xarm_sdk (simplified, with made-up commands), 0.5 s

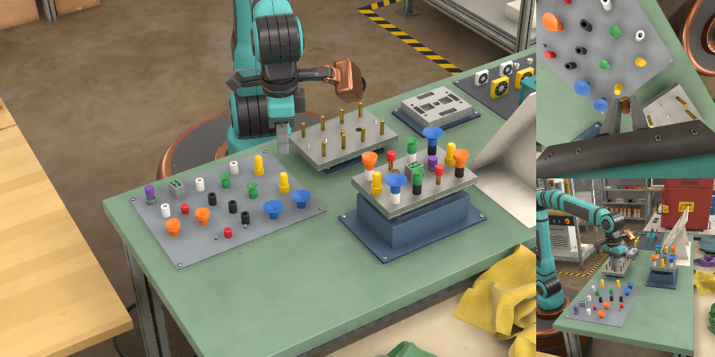R 683 9 98, 0 0 -100, -100 9 0, 17. Camera 2078 -114 1068, -80 5 -60, 11 99 -6
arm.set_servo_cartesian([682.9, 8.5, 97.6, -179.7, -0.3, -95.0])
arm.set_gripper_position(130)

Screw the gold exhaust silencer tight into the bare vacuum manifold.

arm.set_servo_cartesian([601.9, 98.9, 92.4, -179.9, -0.1, -99.9])
arm.set_gripper_position(73)
